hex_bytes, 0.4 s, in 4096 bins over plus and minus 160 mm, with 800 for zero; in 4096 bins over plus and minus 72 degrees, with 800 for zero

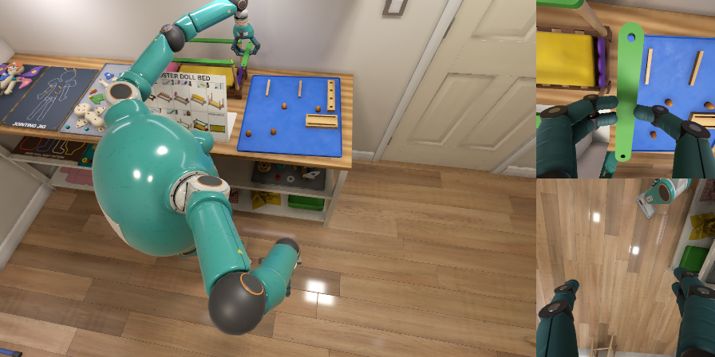R 8 960 204, 0 100 1, -3 -1 100, 126, tips 0 -75 146, 12 74 147, -12 74 147. L -142 794 1137, 2 100 -1, 99 -2 -13, 18, tips 0 18 129, 12 -17 130, -12 -17 130. Base. Camera 1024, -5 86 51, 100 5 0

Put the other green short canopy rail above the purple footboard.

8008008008008008000008008008008008008008008008009D94806FD7F680680BF8F800800800800800800800800800800800800
